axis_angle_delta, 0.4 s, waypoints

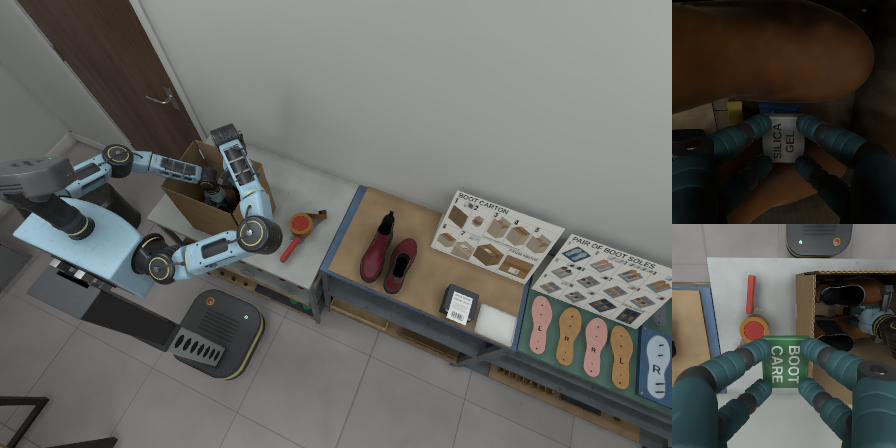R 425 -243 491, 0 1 -100, 0 100 1, 21, tips 18 -17 131, 19 20 131, -19 20 132, -19 -18 131. L 468 10 105, 0 9 -100, 0 100 9, 18, tips 19 17 131, 19 -17 131, -19 -17 131, -19 17 131. Base. Camera -60 -785 1482, 41 18 -89, 39 -92 0

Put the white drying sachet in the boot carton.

right position: 0.0 0.0 0.0; gripper: 0.6; thumb: 0.0 0.8 -0.3; index: 0.0 -1.3 -0.5; middle: 0.0 -1.3 -0.5; ring: 0.0 1.1 -0.4
left position: 0.0 0.0 -0.2; rotation: 0.55 0.83 -0.04 0.1; gripper: 3.5; thumb: 0.0 1.0 0.1; index: 0.0 -0.8 0.0; middle: 0.0 -0.9 0.1; ring: 0.0 0.9 0.1
base: 0.0 0.0 0.0
